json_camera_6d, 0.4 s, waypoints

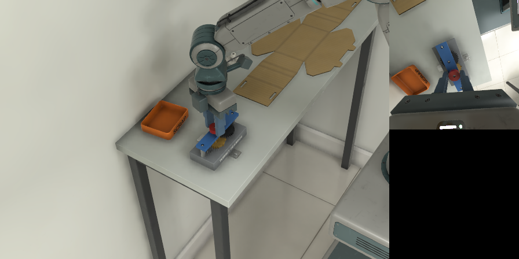R 46 -8 1249, 8 71 70, 59 53 -61, 28. Camera 961, -8 -70 -71
{"arm": {"position": [0.046, -0.008, 1.249], "rotation": [0.803, -0.465, 0.372, 0.590, 0.533, -0.606], "gripper": 0.028}}

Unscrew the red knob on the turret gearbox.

{"arm": {"position": [0.046, -0.008, 1.249], "rotation": [0.516, -0.632, 0.579, 0.853, 0.317, -0.415], "gripper": 0.000}}
